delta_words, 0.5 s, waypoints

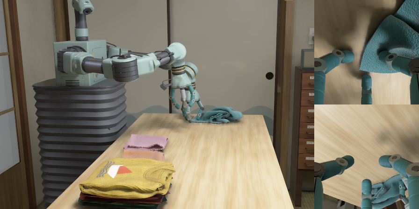R 111 344 1638, 15 98 10, -4 -9 99, 45, tips 0 -31 147, 27 15 147, -26 15 147. L 161 454 1849, 6 100 1, 98 -6 19, 45, tips 0 31 146, 27 -15 146, -26 -15 147. Base. Camera 1290, -1 20 98, 100 3 0

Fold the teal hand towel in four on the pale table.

R right 1 open 1t500500500i500500500m500500500 L right 4 down 2 away 1 tipright 1 close 45t500473489i469518484m531518484 B500500500
